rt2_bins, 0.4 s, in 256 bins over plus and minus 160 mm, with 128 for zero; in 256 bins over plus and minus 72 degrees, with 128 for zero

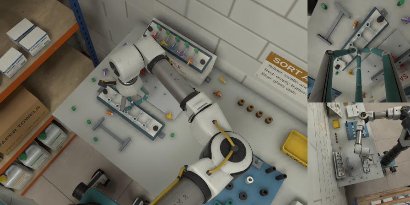R 478 23 61, 0 0 -100, 99 12 0, 23, tips 0 -18 200, 16 9 199, -15 9 200. Base. Camera 191 -249 1006, 32 20 -92, 54 -84 0

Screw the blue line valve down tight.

0 128 129 128 127 128 127 235 128 133 129 125 126 128 131 125 128 128 128 128
